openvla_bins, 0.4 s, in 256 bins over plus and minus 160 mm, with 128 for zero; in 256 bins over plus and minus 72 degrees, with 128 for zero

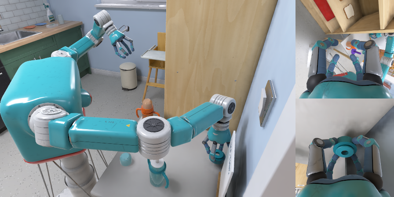R 273 221 741, 6 92 38, 77 20 -60, 51, tips 0 -32 122, 32 0 123, 0 33 123, -32 0 123. L -105 -245 1011, 60 77 19, 78 -52 -35, 46, tips 0 29 123, 30 0 123, 0 -30 123, -29 0 123. Base. Camera 657, -3 -83 -56

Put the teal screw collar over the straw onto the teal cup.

104 68 99 129 117 121 73 128 128 128 128 128 128 128 128 128 128 128 128 128 128 128 128 128 128 93 128 128 128 128 128 128 128 128 128 128 128 128 128 128 128
